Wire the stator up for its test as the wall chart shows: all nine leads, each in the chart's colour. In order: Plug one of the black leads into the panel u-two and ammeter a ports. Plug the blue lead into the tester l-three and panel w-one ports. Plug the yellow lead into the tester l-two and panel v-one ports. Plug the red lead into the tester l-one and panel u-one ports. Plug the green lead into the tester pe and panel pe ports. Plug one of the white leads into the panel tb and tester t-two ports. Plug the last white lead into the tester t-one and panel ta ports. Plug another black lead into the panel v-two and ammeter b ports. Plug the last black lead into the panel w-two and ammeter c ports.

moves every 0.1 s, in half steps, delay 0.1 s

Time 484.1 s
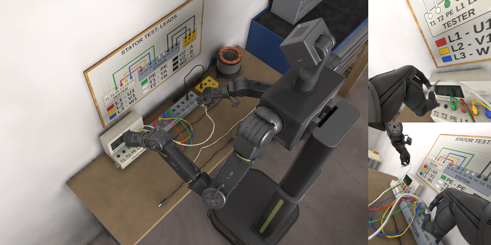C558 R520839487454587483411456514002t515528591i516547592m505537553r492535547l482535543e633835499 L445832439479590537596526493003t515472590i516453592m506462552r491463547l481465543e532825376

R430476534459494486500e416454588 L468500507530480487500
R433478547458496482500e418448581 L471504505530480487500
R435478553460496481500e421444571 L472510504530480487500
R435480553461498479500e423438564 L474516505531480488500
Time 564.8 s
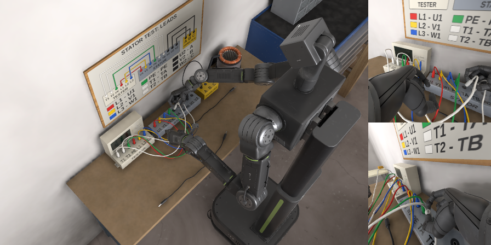C558 R491863499482570431403500525001t513529590i521546592m506538552r492536547l482536542e592815512 L492855462505570572600500492008t515476591i515446591m506463562r492466555l482467550e567831376

hold
Rt502511495i496490494m500499501l500500501
R503500500t503513494i497489493
Rt503514493i497487492e499496506
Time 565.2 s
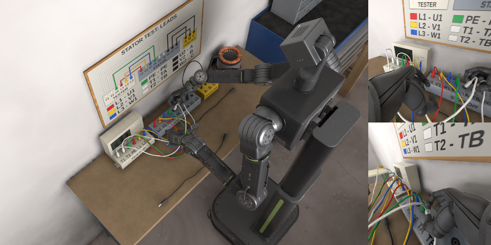C558 R491864499482570431403500525001t513529590i520546592m506538552r492536547l481536543e592815511 L492855462505569572600500492008t515476591i515446591m506463562r492466555l482467550e567831376

Rt504515492i500485490
Rt505517491i503482487
Rt505518490i503481486
hold
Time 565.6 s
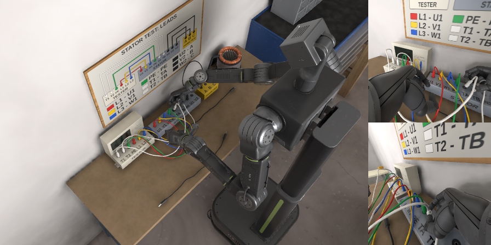C558 R490864499481570431403499525001t511529590i516548593m506538553r492536547l481536543e592815512 L492855462505569572600500492008t515476591i515446591m506463562r492466555l482467550e567831376

R500504503497500492500
R495504504496500488500
R492504503494500482500e466470501
R494504505494500482500e464466503
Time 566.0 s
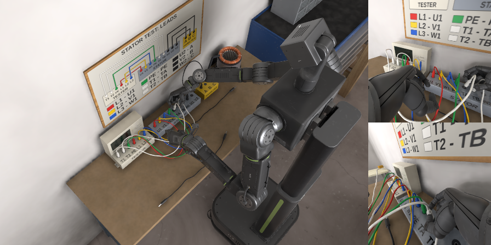C558 R490864499484569429403504525001t511529589i516548593m506538553r492536547l481536543e590813512 L492855462505569572600500492008t515476591i515446591m506463562r492466555l482467550e567831377

R495506504495500484500e469470499
R498506504
R500506503498500494500
hold
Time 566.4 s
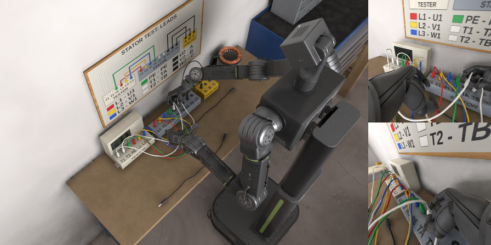C558 R489865500490568427404513525001t511529590i516548593m506538553r492536547l481536543e585809512 L492855462505570572600500492008t515476591i515446591m506463562r492466555l482467550e567831377

hold
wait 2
Rt506519489i504480484
R503504500t506520488i504479483
R504508499
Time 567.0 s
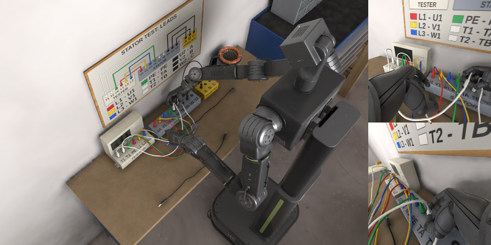C558 R489865500491568427404514525001t511529590i516548593m506538553r492536547l481536543e583808511 L492855462505569572600500492008t515476591i515446591m506463562r492466555l482467550e567831376

R504512499e493492498
R504514499e490490497
R504516502e488490494
R504518502e489492489
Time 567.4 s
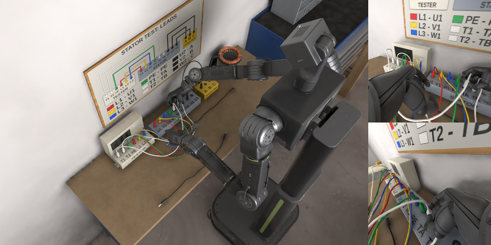C558 R489866499491567427404513525001t511529589i516548593m506538553r492536547l481536543e582807511 L492855462505569572600500492008t515476591i515446591m506463562r492466555l482467550e567831376

R504518499e493496491
Re497498492
hold
hold
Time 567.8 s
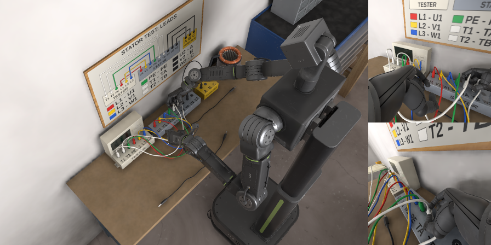C558 R489867499491568427404513525001t512529589i516548593m506538553r492536547l481536543e581806510 L492855462505569572600500492008t515476591i515446591m506463562r492466555l482467550e567831377

R503502500 L503496500496504505500
R503498500t505515492i503485488m500500502r500499501l501499501 L503492500493506511500
Rt503504498i500496495m500500505r500499503l500499502 L504490499490508513500
R503496500t503496501i499505498m500498507r500498507l501498504 L504490499491508515500
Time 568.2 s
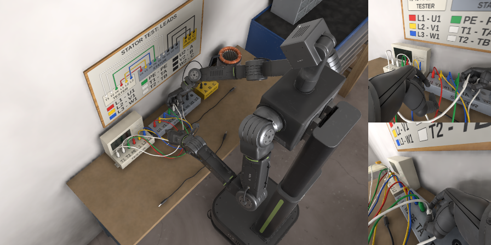C558 R489867499491568427404514525001t512529589i516548593m506538553r492536547l481536543e581806510 L492855462505570571600502491008t515476591i515446591m506463562r492466555l482467550e566831376

R504492505t503495501i499507498m500499507l501498506 L507490499491510515500
R505482506i499507499m499500505 L507490499491510515500
R504462515t502497501i500503500r500500502 L506490498491508515500
R507442522501500502500l500500501e532492554 L506490498491508515500
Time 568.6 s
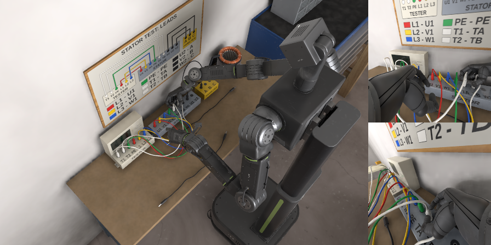C558 R489867500491568427404514525007t514525590i515553591m506536560r492534554l482533548e582806512 L492853462502575566598510485008t515476591i515446591m506463562r492466555l482467550e565830374

R510422520511500507500t500499500r500500501 L507490499489508516500
R517416509518498514500t499501500 L508490501489508516500
R521420491527496519500 L510490500489508516500
R526430478532496521500 L509490498491510515500
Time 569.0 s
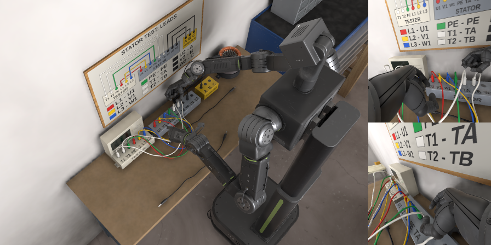C558 R489854504488572431404509526010t515523591i515555591m505537562r492534555l482533550e590805524 L493852462498579561596519479008t515476591i515446591m506463562r492466555l482467550e565830373

R528440468534498524500 L506490498491510515500
R534448459536500523500 L506490498491508515500
R545456450534508521500 L507490499491508515500
R556464444535514519500 L507490499491508515500
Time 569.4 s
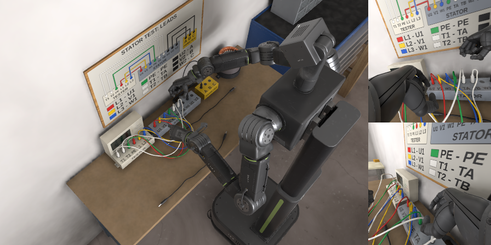C558 R494843500478583448404490525009t515524591i515555591m505537562r492534555l482533550e599803533 L494850461494582556592526472008t515476591i515446591m506463562r492466555l482467550e564829371

R566472441532522516500 L507490499491508515500
R569478439531528514500 L506490498489508516500
R575484440530532512500 L506492498489510516500
R578486447530532512500 L506492498491510515500
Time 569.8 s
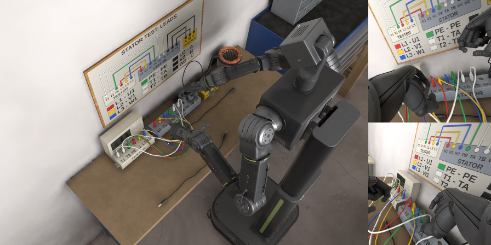C558 R504838490465589470409475532009t515524591i515555591m505537562r492534555l482533550e608813530 L494849461488585552588533466008t515476591i515446591m506463562r492466555l482467550e564828370

R587492476527532509500 L507490499490508513500
R596498509525528506500 L507490499490508513500
R600504547521524501500e579510514 L508490501489508516500
R597510574519520498500e587492534 L508490501491508515500
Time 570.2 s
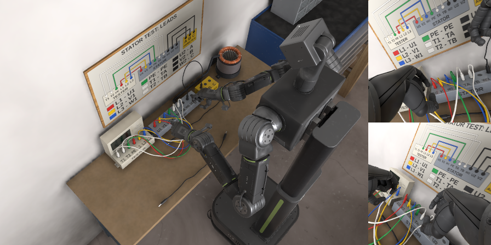C558 R519836485455589493418462543009t515524591i515555591m505537562r492534555l482533550e618822522 L495847461484587547583538459008t515476591i515446591m506463562r492466555l482467550e563827368

R594512586516516495500e593480542 L507490499491508515500
R593514587516516495500e597474541 L507492499491510515500
R592512586516516495500 L506492498489510516500
R593512587516516495500 L508492497489508516500
